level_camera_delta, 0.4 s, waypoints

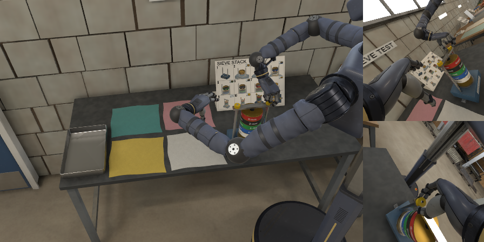R 404 1037 1216, 0 100 0, 61 0 -79, 27, tips 15 24 125, 24 65 125, 6 67 125, -10 40 66, -21 39 59. L 102 997 1119, 38 82 43, -54 58 -61, 96, tips 15 12 123, 21 -106 124, 4 -106 125, -13 -107 122, -28 -104 102. Base. Camera 1324, -2 69 72, 100 3 0

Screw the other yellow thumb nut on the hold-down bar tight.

R500500500500500500494t500503499i500494500m500493500r500500499l501500499 L500500500i500500500m500500500
